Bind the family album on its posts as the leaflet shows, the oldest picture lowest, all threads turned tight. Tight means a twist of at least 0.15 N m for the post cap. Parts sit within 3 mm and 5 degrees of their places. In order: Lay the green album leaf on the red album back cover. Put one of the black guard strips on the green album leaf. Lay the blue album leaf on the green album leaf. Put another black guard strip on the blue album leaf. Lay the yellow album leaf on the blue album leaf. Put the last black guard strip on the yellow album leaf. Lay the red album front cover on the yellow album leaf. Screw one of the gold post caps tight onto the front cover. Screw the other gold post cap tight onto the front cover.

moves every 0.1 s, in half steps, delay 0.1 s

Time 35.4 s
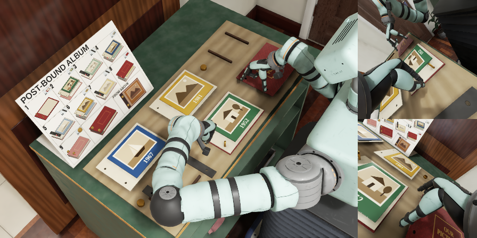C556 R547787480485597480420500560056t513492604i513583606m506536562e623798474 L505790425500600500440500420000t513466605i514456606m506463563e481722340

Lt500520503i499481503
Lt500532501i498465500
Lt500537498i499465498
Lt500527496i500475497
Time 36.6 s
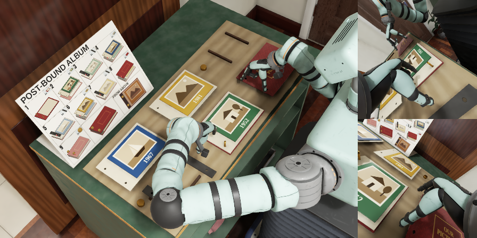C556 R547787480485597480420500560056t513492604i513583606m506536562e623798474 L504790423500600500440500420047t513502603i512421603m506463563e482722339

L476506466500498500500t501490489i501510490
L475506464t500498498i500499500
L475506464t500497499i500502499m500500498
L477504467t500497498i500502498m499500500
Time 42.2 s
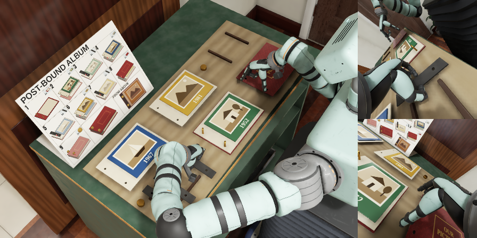C556 R546787480485597480420500560056t513492604i513583606m506536562e623798474 L494802411500600500441500419013t514479591i515443591m505463555e485727328

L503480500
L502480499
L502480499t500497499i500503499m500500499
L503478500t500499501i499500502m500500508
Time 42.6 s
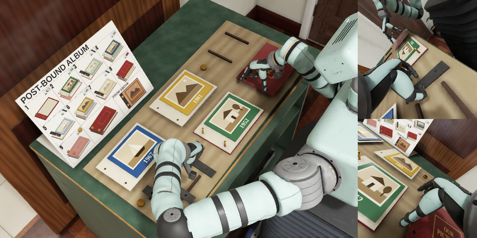C556 R546787480485597480420500560056t513492604i513583606m506536562e623798474 L494798411500600500441500419009t514477590i515447590m505463555e485725327

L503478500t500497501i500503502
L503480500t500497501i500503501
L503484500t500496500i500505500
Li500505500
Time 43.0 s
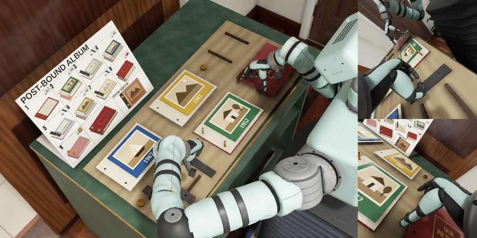C556 R547787480485597480420500560056t513492604i513583606m506536562e623798474 L494794411500600500441500419004t514474591i515450592m506463562e485722327

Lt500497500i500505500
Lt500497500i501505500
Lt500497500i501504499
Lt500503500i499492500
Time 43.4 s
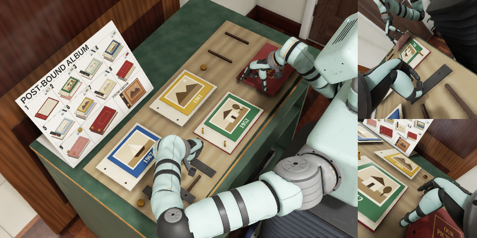C556 R546787480485597480420500560056t513492604i513583606m506536562e623798474 L494793411500600500441500419000t514470591i516456592m506463563e485722327

L503500500t500510500i498485500
L503502500500502500500t499516500i497481500
L502506503500504500500i498486499
L502510503t499508500
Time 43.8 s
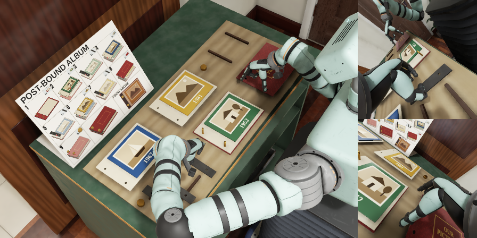C556 R547787480485597480420500560056t513492604i513583606m506536562e623798474 L494794411500600500440500420016t514481591i514440592m506463563e485723327

L502512503500502500500i500497500
L502508503500504500500
L502504503
L501502502
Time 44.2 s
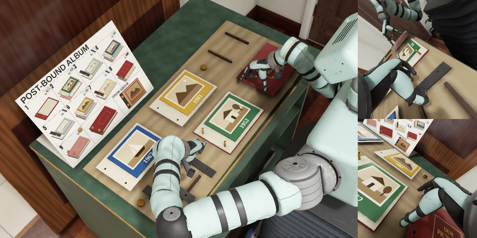C556 R546787480485597480420500560056t513492604i513583606m506536562e623798474 L494797412500600500438500421024t513486591i514435592m506463563e484725328

hold
hold
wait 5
L503506500
L503516500
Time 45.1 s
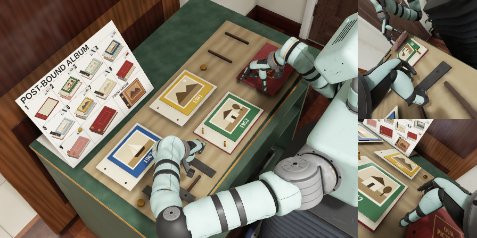C556 R546787480485597480420500560056t513492604i513583606m506536562e623798474 L494798412500600500438500421024t513486591i514435592m506463563e484725329

L502522499
L502522499
L502518499
L502514499
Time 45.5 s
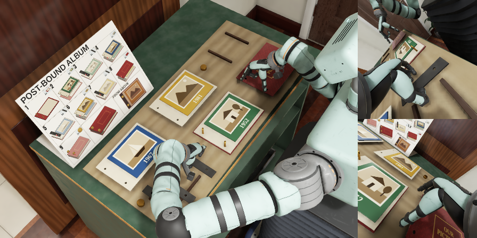C556 R546787480485597480420500560056t513492604i513583606m506536562e623798474 L494803412501600500438500421024t513486591i514435592m506463563e484728330

L503508500
L503504500
hold
hold
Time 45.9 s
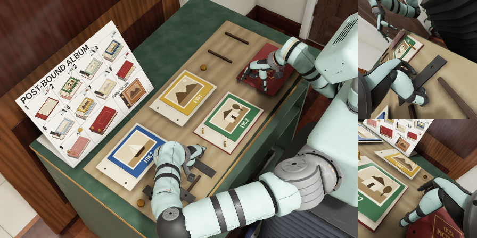C556 R547787480485597480420500560056t513492604i513583606m506536562e623798474 L494805412500600500438501421024t513486590i514436591m506463563e484730330

Lt500495500i500505501
hold
hold
Lt501498500i501505500
L500502497i501505500
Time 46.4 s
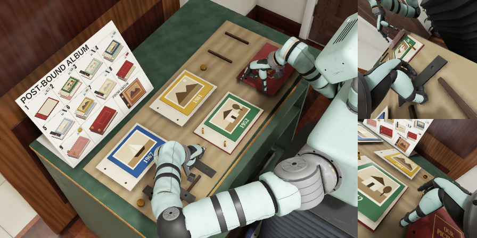C556 R547787480485597480420500560056t513492604i513583606m506536562e623798474 L494805412501600500438501421018t513482590i514440591m506463563e484730330

Lt501498500
Lt500497500i500504501
Lt500501500i500501500m500500499
Lt500498499i500502499m500500497
Li500502499
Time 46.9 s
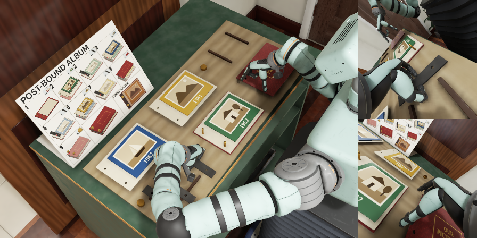C556 R547787480485597480420500560056t513492604i513583606m506536562e623798474 L494805412500600500438501421015t514480590i514443591m506463563e484730330

Lt500497500i500503500m500500497
Lm500500497
hold
Lm500500497
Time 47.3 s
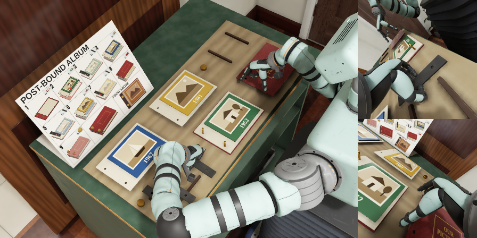C556 R547787480485597480420500560056t513492604i513583606m506536562e623798474 L494805412500600500438500421014t514480590i514443591m506463559e484730330

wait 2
L502498499m500500498
L502496499
L502492499
L502488499
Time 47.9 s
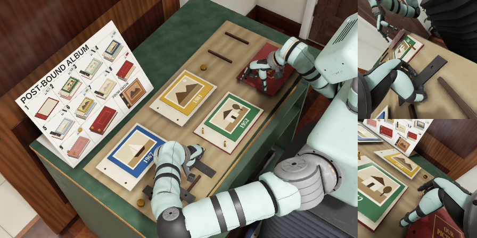C556 R546787480485597480420500560056t513492604i513583606m506536562e623798474 L494805412500600500438500421014t514479591i514443591m506463555e484730330

L503486500t501497499i501505499
L503486500i501505498
L503486500
L503486500t500496498
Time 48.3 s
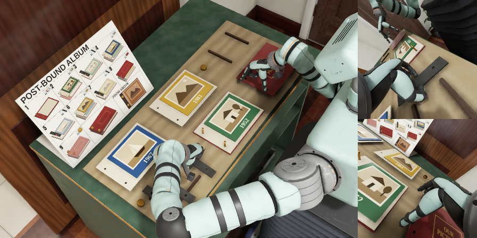C556 R546787480485597480420500560056t513492604i513583606m506536562e623798474 L494802412500600500438500421014t514480591i514444592m506463554e484728330

L502490499
L502494499
hold
hold
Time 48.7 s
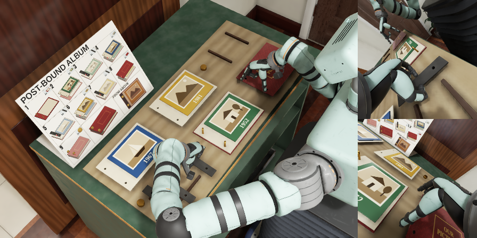C556 R546787480485597480420500560056t513492604i513583606m506536562e623798474 L494801412500600500438500421014t514479591i514443592m506463554e484727329

L503494500
L503490500
L503484500
L502478499
L502476499
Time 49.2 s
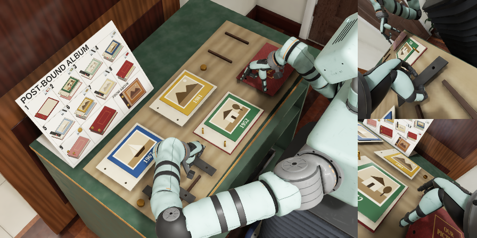C556 R546787480485597480420500560056t513492604i513583606m506536562e623798474 L494799412500600500438500421014t514479591i514443592m506463554e484727329

L503478500
L506478505
L510478513
L518480519
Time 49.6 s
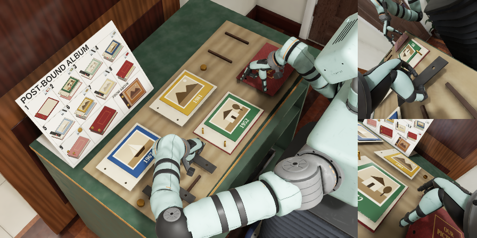C556 R546787480485597480420500560056t513492604i513583606m506536562e623798474 L494795412500600500438500421014t514479591i514443592m506463554e485724328

L524484524e492492526
L529490534
L532494538
L538496542
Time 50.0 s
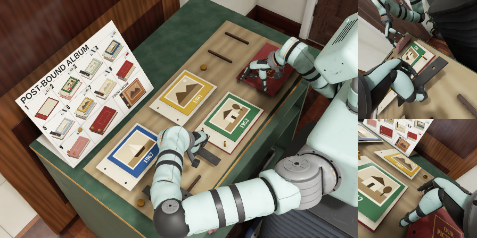C556 R546787480485597480420500560056t513492604i513583606m506536562e623798474 L499792418500600500438500421014t514479591i514443592m506463554e483723333

L538496542
L535498539
L533500535
L526502528
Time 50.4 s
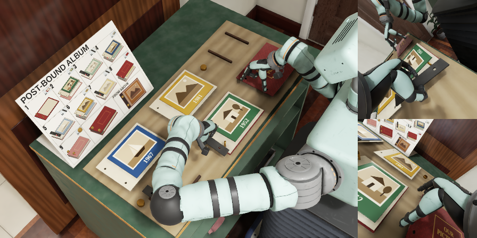C556 R546787480485597480420500560056t513492604i513583606m506536562e623798474 L506792427500600500438500421014t514479591i514443592m506463554e481724342

L520504520
L513504513
L509502508
hold
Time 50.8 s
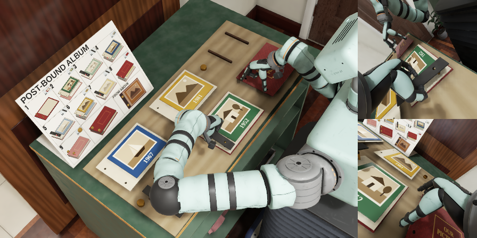C556 R547787480485597480420500560056t513492604i513583606m506536562e623798474 L510793432500600500438500421014t514479591i515443592m506463554e480726348

hold
hold
hold
L503496500496500498500
L501496502495498496500
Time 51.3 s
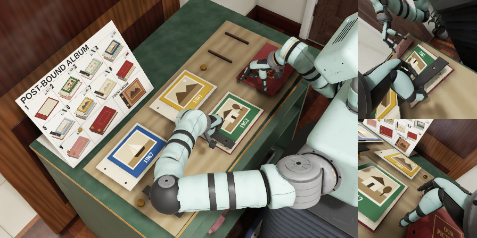C556 R547787480485597480420500560056t513492604i513583606m506536562e623798474 L511794433500600500438500421013t514479591i515443592m506463554e480726349

L501498504495498494500
L502498503494500492500
L501498502494500495500
L501498502495498496500
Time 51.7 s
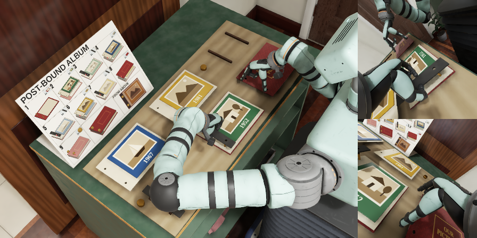C556 R547787480485597480420500560056t513492604i513583606m506536562e623798474 L511794433505600496439500421013t514479591i515443591m506463554e480727351

L503498500498498497500
hold
Lt499497499i501506498
hold
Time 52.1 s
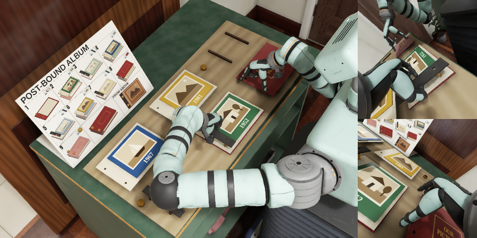C556 R547787480485597480420500560056t513492604i513583606m506536562e623798474 L511794434507600493439499420013t514479591i514443592m506463554e480727352

hold
L500500497499500496500
L499502496499498493500
L500502497
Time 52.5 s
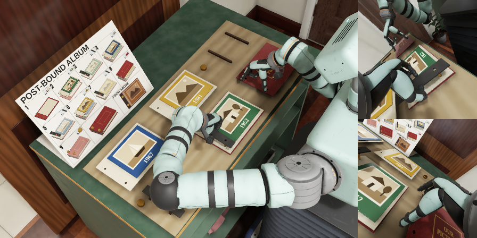C556 R547787480485597480420500560056t513492604i513583606m506536562e623798474 L511794433509599493440500420014t514479591i515444592m506463554e480727351

L502502499
L503502498
hold
L504500499
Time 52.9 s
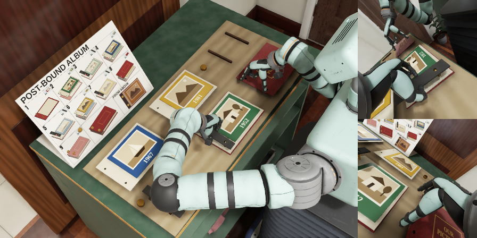C556 R547787480485597480420500560056t513492604i513583606m506536562e623798474 L510795433511599493440501420014t513479591i515444592m506463554e480728351

hold
L501498502
L500498503
L498498501
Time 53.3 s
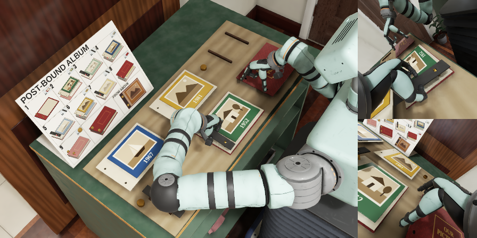C556 R547787480485597480420500560056t513492604i513583606m506536562e623798474 L511795433511599493440501420014t513479591i515444592m506463554e480729351

L499498498
L499500496
L502500496
hold
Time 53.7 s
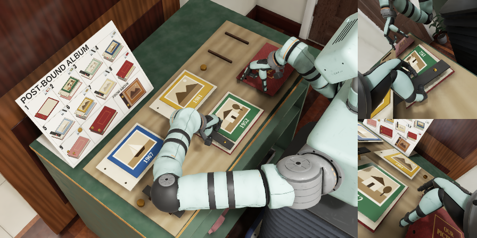C556 R547787480485597480420500560056t513492604i513583606m506536562e623798474 L510796433511599493440501420014t513479591i515444592m506463554e480729351

L504498499
L503498500
hold
hold
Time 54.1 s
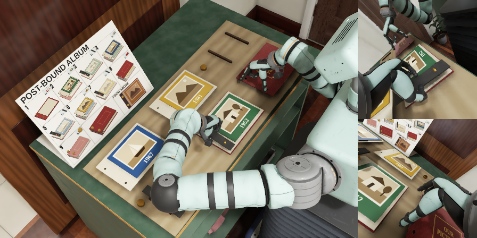C556 R547787480485597480420500560056t513492604i513583606m506536562e623798474 L510796433511599493440501420014t513479591i515444592m506463554e480729351

L503498500
L501500502
L502502499
L502500496
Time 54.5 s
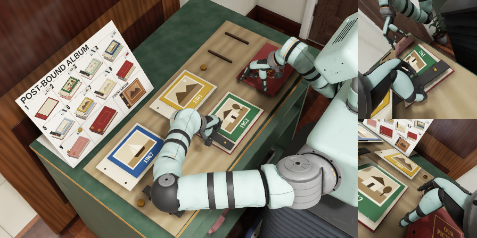C556 R547787480485597480420500560056t513492604i513583606m506536562e623798474 L510796433511599493440501420014t514480591i515444592m506463554e480729351

L502500496
L504500499
hold
L503498500
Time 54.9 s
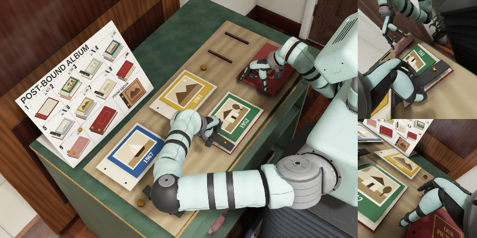C556 R547787480485597480420500560056t513492604i513583606m506536562e623798474 L511797433511599493440501420014t513480591i515444592m506463554e480730351

L503500500
L502502499
Le499498506
hold
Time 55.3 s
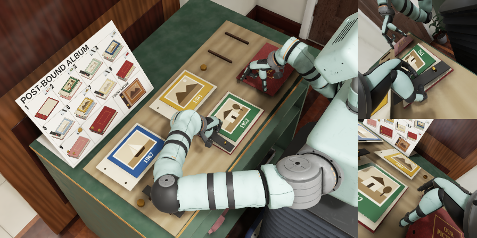C556 R547787480485597480420500560056t513492604i513583606m506536562e623798474 L510798433511599493440501420014t513480591i515444592m506463554e480730351

hold
hold
L500492500
L498490501
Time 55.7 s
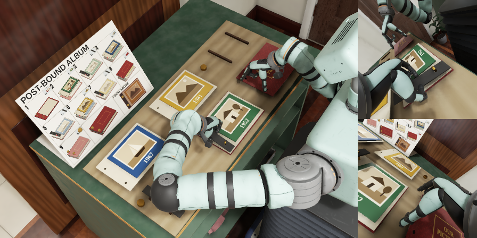C556 R547787480485597480420500560056t513492604i513583606m506536562e623798474 L510798433511599493440501420014t513480591i515444592m506463554e480729351

L500492500
L503496498
L505500496
hold
